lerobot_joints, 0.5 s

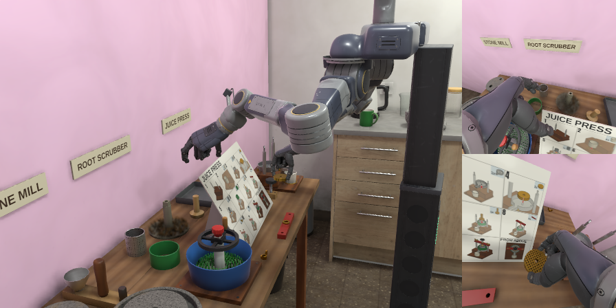R joints 62 53 -129 110 0 -61 103, 403 -113 136, 6 26 -96, 97 -23 0, 35, tips 15 12 124, 15 79 125, 6 45 62, -10 43 56, -22 41 51. L joints 85 78 -97 118 40 -59 99, 488 317 338, 35 -36 -87, -72 -70 0, 86, tips 15 4 124, 24 -97 126, 6 -97 126, -10 -40 66, -21 -39 59. Torso joints 746. Base. Camera -183 1336 725, 47 -83 -30, -88 -48 -4
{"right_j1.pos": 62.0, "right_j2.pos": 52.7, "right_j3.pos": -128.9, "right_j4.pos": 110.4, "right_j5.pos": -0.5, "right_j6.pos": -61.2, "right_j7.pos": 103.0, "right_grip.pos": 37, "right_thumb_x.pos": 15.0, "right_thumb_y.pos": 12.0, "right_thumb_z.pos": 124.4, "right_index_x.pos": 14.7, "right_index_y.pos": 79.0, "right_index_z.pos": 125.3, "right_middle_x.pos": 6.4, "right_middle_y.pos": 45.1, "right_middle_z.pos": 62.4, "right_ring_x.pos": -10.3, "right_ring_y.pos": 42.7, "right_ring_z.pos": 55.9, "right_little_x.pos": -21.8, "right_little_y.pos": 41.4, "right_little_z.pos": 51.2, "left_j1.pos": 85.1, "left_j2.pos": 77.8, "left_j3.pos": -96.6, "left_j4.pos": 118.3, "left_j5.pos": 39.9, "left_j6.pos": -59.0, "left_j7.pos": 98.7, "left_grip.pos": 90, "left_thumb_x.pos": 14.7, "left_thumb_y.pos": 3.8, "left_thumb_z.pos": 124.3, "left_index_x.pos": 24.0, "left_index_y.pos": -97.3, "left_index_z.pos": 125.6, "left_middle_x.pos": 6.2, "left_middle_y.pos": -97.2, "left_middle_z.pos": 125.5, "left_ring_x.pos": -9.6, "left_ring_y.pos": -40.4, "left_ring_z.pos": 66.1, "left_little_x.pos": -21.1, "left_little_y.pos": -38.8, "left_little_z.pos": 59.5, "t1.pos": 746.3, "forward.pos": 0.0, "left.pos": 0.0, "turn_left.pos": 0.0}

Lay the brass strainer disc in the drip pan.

{"right_j1.pos": 71.1, "right_j2.pos": 57.0, "right_j3.pos": -121.7, "right_j4.pos": 109.2, "right_j5.pos": 6.7, "right_j6.pos": -65.6, "right_j7.pos": 106.4, "right_grip.pos": 21, "right_thumb_x.pos": 16.0, "right_thumb_y.pos": 27.5, "right_thumb_z.pos": 122.5, "right_index_x.pos": 16.3, "right_index_y.pos": 63.2, "right_index_z.pos": 123.5, "right_middle_x.pos": 6.4, "right_middle_y.pos": 45.1, "right_middle_z.pos": 62.4, "right_ring_x.pos": -10.5, "right_ring_y.pos": 43.0, "right_ring_z.pos": 55.6, "right_little_x.pos": -21.3, "right_little_y.pos": 41.4, "right_little_z.pos": 51.4, "left_j1.pos": 85.0, "left_j2.pos": 77.8, "left_j3.pos": -96.6, "left_j4.pos": 118.2, "left_j5.pos": 39.9, "left_j6.pos": -59.0, "left_j7.pos": 98.7, "left_grip.pos": 89, "left_thumb_x.pos": 14.8, "left_thumb_y.pos": 3.7, "left_thumb_z.pos": 124.4, "left_index_x.pos": 24.0, "left_index_y.pos": -97.5, "left_index_z.pos": 125.6, "left_middle_x.pos": 6.1, "left_middle_y.pos": -97.0, "left_middle_z.pos": 125.4, "left_ring_x.pos": -9.6, "left_ring_y.pos": -40.6, "left_ring_z.pos": 66.0, "left_little_x.pos": -20.9, "left_little_y.pos": -38.7, "left_little_z.pos": 59.5, "t1.pos": 746.0, "forward.pos": 0.0, "left.pos": 0.0, "turn_left.pos": 0.0}
